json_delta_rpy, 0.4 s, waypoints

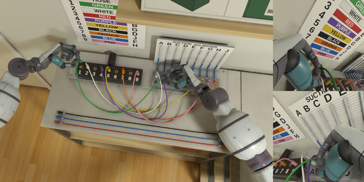R 936 -69 82, -3 86 -52, 100 1 -5, 0, tips 22 49 134, 28 66 136, 9 56 79. L 931 340 146, 1 -91 -41, -100 -2 1, 0, tips 22 -49 134, 28 -66 137, 9 -56 79. Base. Camera 478 -9 1094, 34 6 -94, 16 -99 -1

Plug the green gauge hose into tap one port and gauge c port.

{"right": {"position": {"x": 1.6, "y": -3.1, "z": -9.2}, "thumb": {"thumb_x": 4.0, "thumb_y": 12.0, "thumb_z": -7.0}, "index": {"index_x": 1.9, "index_y": -11.0, "index_z": -7.0}, "middle": {"middle_x": 0.0, "middle_y": 0.0, "middle_z": 0.1}}, "left": {"position": {"x": 0.0, "y": -0.1, "z": 0.1}, "thumb": {"thumb_x": 4.2, "thumb_y": -11.6, "thumb_z": -6.3}, "index": {"index_x": 2.6, "index_y": 11.6, "index_z": -7.6}, "middle": {"middle_x": 0.0, "middle_y": 0.0, "middle_z": -0.3}}}
